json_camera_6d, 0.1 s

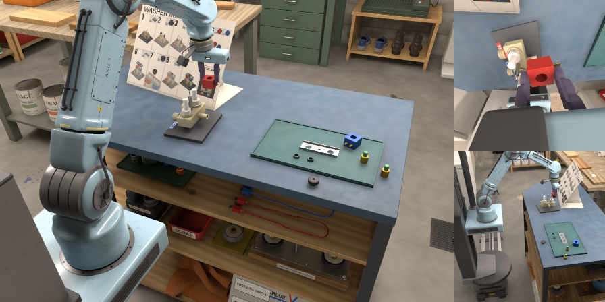R -68 -226 1169, 4 80 60, 94 17 -30, 35. Base. Camera 675, -3 -80 -59
{"arm": {"position": [-0.068, -0.226, 1.169], "rotation": [0.338, -0.577, 0.744, 0.940, 0.169, -0.296], "gripper": 0.035}, "base": [0.000, 0.000, 0.000]}

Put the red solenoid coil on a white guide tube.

{"arm": {"position": [-0.106, -0.236, 1.179], "rotation": [0.355, -0.573, 0.739, 0.934, 0.180, -0.309], "gripper": 0.000}, "base": [0.000, 0.000, 0.000]}
